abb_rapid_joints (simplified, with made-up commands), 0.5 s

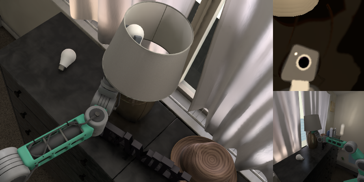R joints 56 19 18 60 -35 -63 130, 519 -484 395, 49 -25 83, 84 39 -37, 57. Torso joints 516. Camera -161 -346 1271, 48 -15 -87, -2 -99 16
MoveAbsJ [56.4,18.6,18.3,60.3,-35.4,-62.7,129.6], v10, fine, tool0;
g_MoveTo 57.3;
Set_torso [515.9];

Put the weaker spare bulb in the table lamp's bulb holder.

MoveAbsJ [51.0,21.4,15.3,59.6,-14.4,-71.8,136.4], v60, fine, tool0;
g_MoveTo 51.7;
